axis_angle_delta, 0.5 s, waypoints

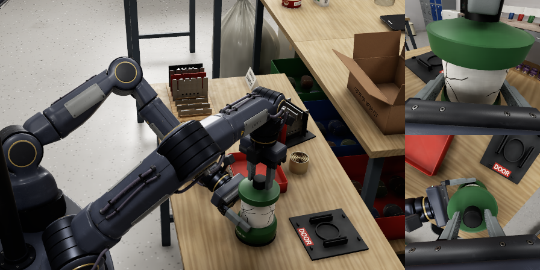R 557 -179 1025, 0 0 -100, 27 -96 0, 44. L 558 -183 905, 30 -91 -30, -95 -31 1, 101. Base. Camera -139 -1037 1920, 43 70 -57, 86 -52 1

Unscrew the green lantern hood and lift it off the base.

right position: 0.0 -0.1 0.0; rotation: 0.00 0.00 -1.00 29.5
left position: 0.0 0.0 0.0; rotation: -0.03 -0.62 -0.79 0.2; gripper: 9.7
base: 0.0 0.0 0.0
